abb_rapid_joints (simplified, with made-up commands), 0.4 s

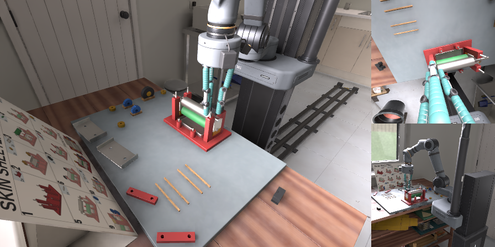R joints -14 -5 16 107 -18 66 -31, 523 150 152, 0 1 -100, 53 -85 0, 28. Torso joints 744. Base. Camera 914 474 467, -54 -60 -60, -76 65 3
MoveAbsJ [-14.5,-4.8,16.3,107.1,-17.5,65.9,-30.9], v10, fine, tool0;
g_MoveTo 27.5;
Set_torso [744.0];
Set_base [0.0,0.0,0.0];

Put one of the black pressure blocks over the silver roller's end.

MoveAbsJ [-14.5,-4.8,16.7,107.3,-17.3,65.4,-30.7], v10, fine, tool0;
g_MoveTo 17.1;
Set_base [0.1,0.0,0.0];
